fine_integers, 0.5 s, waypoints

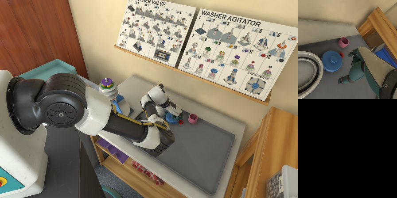R 273 -623 69, 0 0 -100, -33 -94 0, 59, tips 15 -4 124, 15 97 126, 6 43 74, -10 40 66, -21 39 60. Base. Camera -299 -286 820, 70 -22 -68, -27 -96 3
27327,-62342,6895,-30959,5278,36,5896,1526,-364,12440,1533,9733,12555,628,4330,7436,-999,3976,6568,-2132,3893,5966,0,0,0

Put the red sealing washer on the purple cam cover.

27269,-64774,6704,-31426,-436,-33,2935,1639,1553,10712,1641,7468,10781,631,4329,7425,-1007,4002,6512,-2103,3902,5974,3,-4,0
